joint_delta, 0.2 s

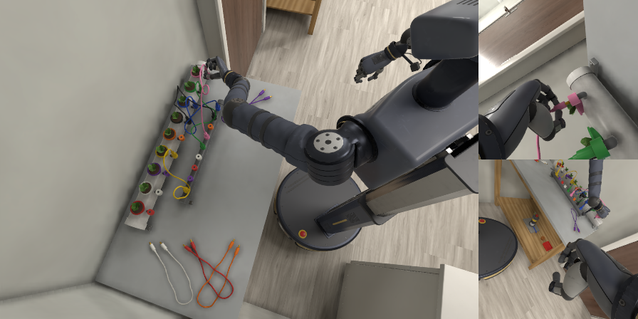R joints 51 89 -92 126 94 -28 -49, 308 -280 139, 0 0 -100, 34 94 0, 12, tips 18 28 107, 18 66 108, 6 44 74, -10 41 66, -21 39 60. L joints 65 17 -116 50 -21 -56 50, 757 250 132, 64 75 -17, -77 64 -1, 1, tips 17 -35 106, 19 -57 108, 7 -45 62, -10 -43 56, -22 -42 51. Torso joints 781. Base. Camera -9 483 1106, 30 -13 -94, -54 -84 -5

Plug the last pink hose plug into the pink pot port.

R500500500500500499501499t500500500i500500500m500500500r500500500l500500500 L496499499498500500498499t502484492i504517488m500500500r500500500l500500500 B500500500
